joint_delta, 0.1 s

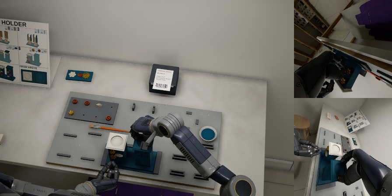R joints 35 87 -70 90 91 -73 -6, 509 -50 186, 0 0 -100, 50 87 1, 41, tips 15 19 124, 23 75 126, 7 75 125, -10 40 66, -21 39 59. L joints 54 72 -129 128 -29 -50 -18, 441 64 79, 100 -3 -3, 4 86 50, 0, tips 16 -43 124, 24 -51 125, 7 -49 125, -10 -42 59, -22 -41 53. Torso joints 487. Base. Camera -311 -239 1621, 57 12 -81, 18 -98 -2

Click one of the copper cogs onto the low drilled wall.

R504491492504494503498506t501494501i501500500m499502501r500500500l500500500 L504495493507494492497500t501488495i498506498m499505497r500499499l501500499 B500500500
